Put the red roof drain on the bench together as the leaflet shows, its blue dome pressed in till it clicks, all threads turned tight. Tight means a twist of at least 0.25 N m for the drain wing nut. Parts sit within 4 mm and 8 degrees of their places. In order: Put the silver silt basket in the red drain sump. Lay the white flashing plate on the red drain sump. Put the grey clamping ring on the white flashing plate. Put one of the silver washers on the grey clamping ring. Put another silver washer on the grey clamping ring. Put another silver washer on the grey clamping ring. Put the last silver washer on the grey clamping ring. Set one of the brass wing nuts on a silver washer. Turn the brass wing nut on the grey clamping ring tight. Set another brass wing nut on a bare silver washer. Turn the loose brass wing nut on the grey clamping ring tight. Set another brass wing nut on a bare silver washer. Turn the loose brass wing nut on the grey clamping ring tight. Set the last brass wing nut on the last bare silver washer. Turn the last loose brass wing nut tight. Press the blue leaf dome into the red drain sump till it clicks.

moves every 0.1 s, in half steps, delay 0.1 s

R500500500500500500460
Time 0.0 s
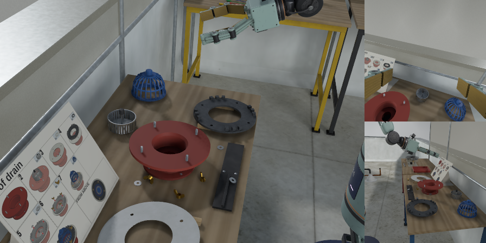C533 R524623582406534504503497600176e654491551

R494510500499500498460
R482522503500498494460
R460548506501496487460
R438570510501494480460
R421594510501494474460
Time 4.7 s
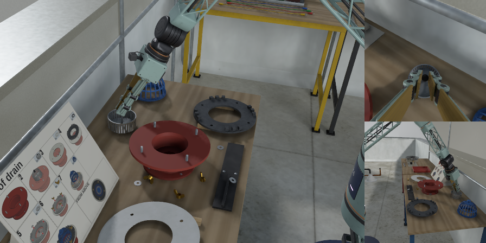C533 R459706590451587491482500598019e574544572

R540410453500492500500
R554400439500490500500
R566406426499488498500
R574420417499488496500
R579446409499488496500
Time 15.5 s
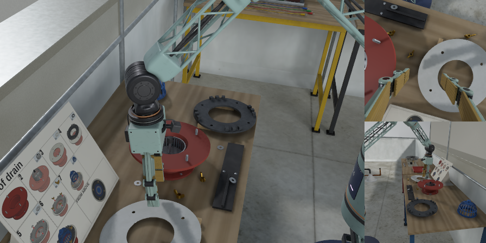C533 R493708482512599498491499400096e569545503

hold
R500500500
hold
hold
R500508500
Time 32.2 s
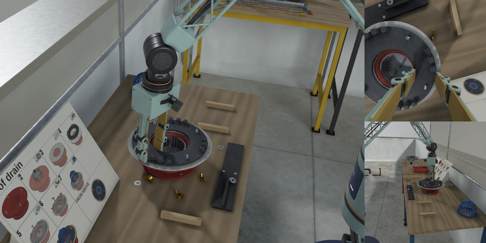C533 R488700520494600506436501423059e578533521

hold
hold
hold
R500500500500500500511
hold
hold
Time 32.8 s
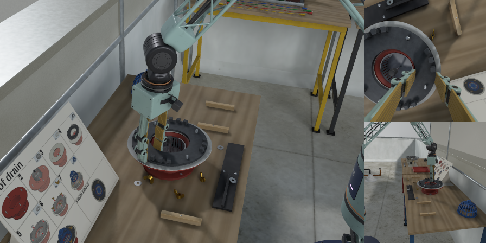C533 R488700520494600506436500423059e578533521

hold
hold
R500494500
R500486500498500501500
R503466501
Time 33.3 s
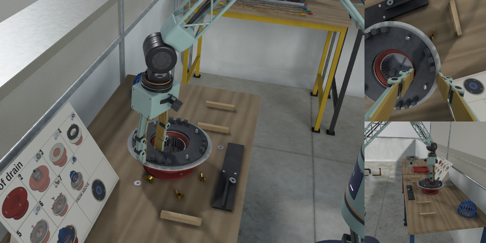C533 R488699519494600506436501423070e578533521

R503450501
R500446500
R498458501500500500500
R500478500
hold
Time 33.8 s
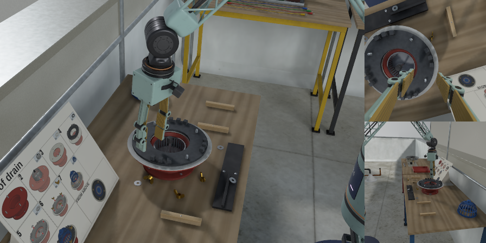C533 R488688520493600505436499423070e583527522

R500500500
hold
hold
B495500500
B484500500
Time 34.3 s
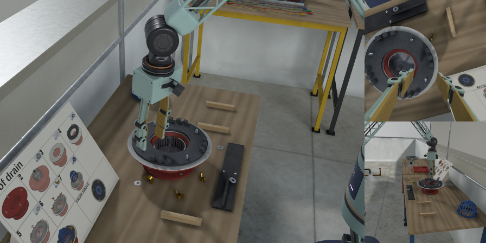C533 R488688520493600505436500423070e584527522

B469500500
B456499501
B447499501
B441500501
B439500500
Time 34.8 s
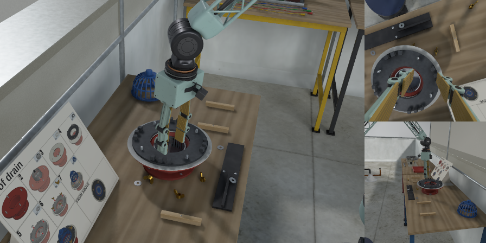C533 R507688515494600505436500423070e599527518

B439499500
B445500500
B454500501
B465499501
B479500500
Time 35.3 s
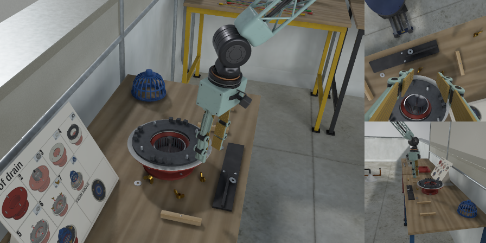C533 R534688507493600505436500423070e628527511

hold
hold
hold
hold
hold
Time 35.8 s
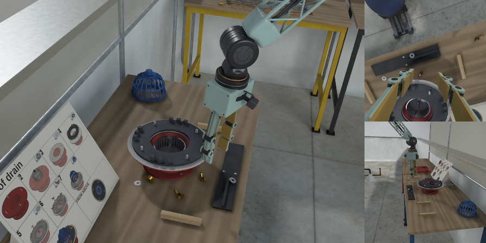C533 R537688507493600505436500423070e633527510

hold
hold
R503502501504494499464
R503504501509486497500
R507508502517474494500
R510512503524464489500
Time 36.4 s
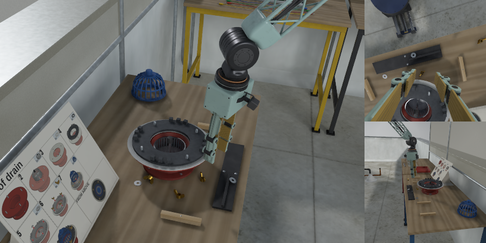C533 R538688507494599509441504419052e633527508

R513514501531456486500
R512514504535452485500
R512512504537452484500
R512512504539452484500
R513514501539452484500
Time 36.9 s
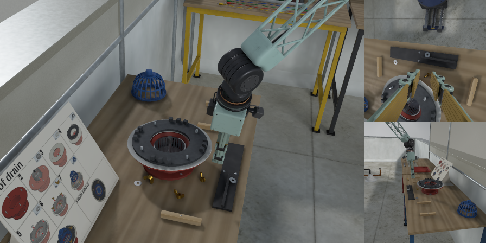C533 R541692509498594533479532408034e629532498

R514512503539454484500
R512512504538454482500
R511514502538456482500
R511512502540456481500
R512512504539456479500
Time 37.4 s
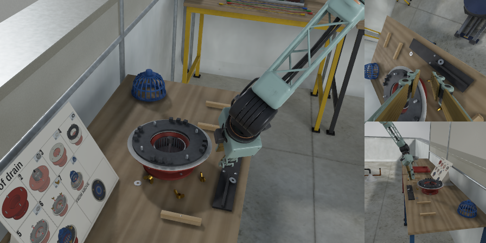C533 R544695509493580559522559422034e626538484

R512514504539456479500
R512512504539458479500
R513514501539458479500
R511512502539458479500
R513512501539458479500
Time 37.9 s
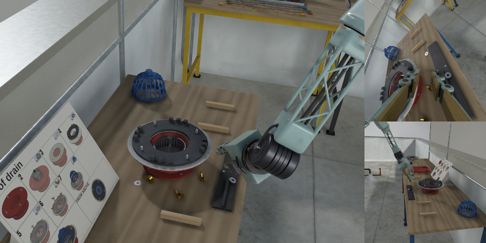C533 R547698510479560577558571460034e623547470

R511512502538458477500
R513514501538456477500
R512514504538456477500
R512514504538458477500
R511514502538458475500
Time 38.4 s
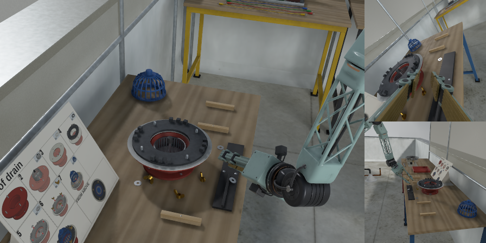C533 R551702511458539581578562511034e621556460

R514514503536456476500
R514516503534456477500
R514518503534456477500
R514516503531456476500
R515516505530456476500
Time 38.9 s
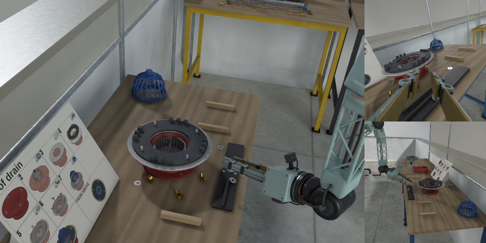C533 R554706512434527570575534557034e617564456

R515516505526456478500
R516520503522454479500
R517520505520454480500
R517520505515458484500
R515520505510462486500
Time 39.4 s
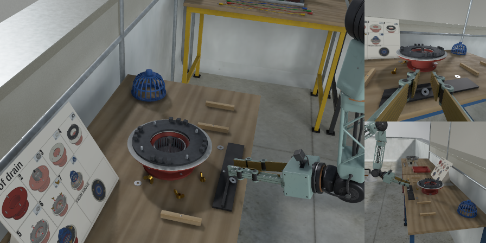C533 R558710512416529545549506587034e610569465

R512514504505472492500
R506508504504482494500
R502504499501490497500
hold
hold
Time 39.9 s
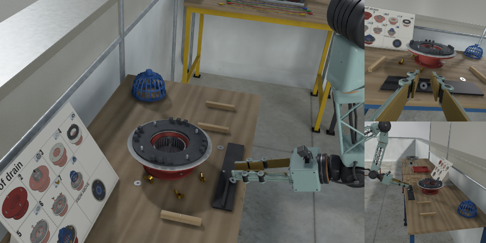C533 R561713513411533531533499595034e605571477

hold
hold
hold
R499510503499500503500
R499522503498498505500
R495532504498498505500
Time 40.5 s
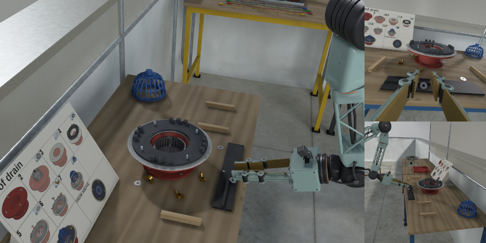C533 R560714513411533530532501595034e604572478

R495532504497500503500
R494526502
R498516501
R500508500
hold
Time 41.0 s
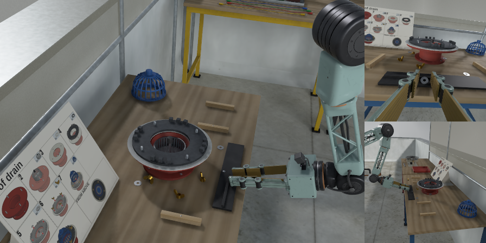C533 R559720514410531530532503595034e599581478

hold
R500500500500500500486
hold
hold
hold
hold
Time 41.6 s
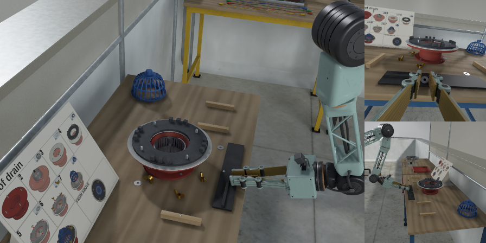C533 R559720513410531530532503595023e599582478

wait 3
R500498500
R500494500
R501482502
R501468504
R493448515498500494500
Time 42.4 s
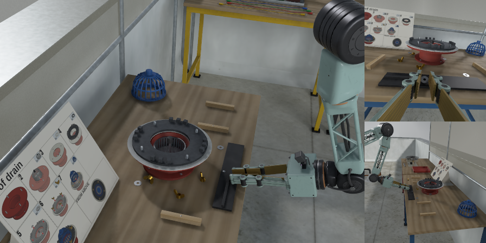C533 R559718514410531530532503595022e599580479

R479434531496502489500
R467434549494504485500
R460442553494504483500
R456446559495504481500
R450444567494506477500
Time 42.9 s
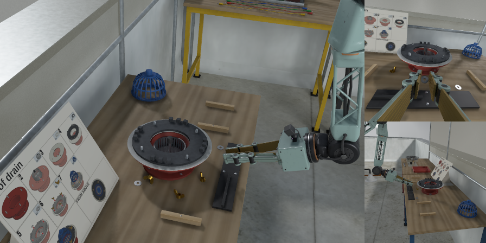C533 R552703524414541531535502594022e611554493

R444446574491506476500
R440454580490506474500
R439466582490506474500
R447484569492506477500
R464498547494504483500
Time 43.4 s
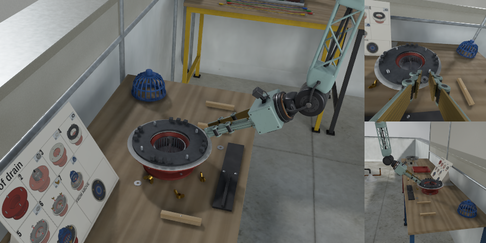C533 R537692543426559533541500591022e630530514

R481504524497502491500
hold
hold
hold
R498502501
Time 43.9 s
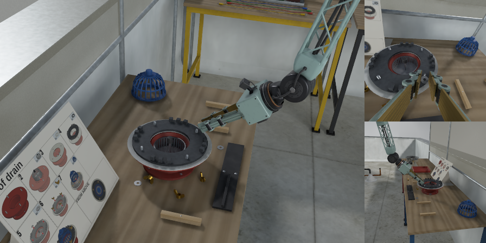C533 R534693548431564532542500591022e633527520

R489504506
R479506512
R471510515
R473510512
R481510507
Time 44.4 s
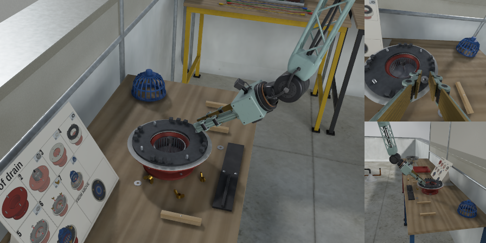C533 R529694550431564532542500591022e630529521

R494512502
R500514500
R500512500500500500509
R500508500
hold
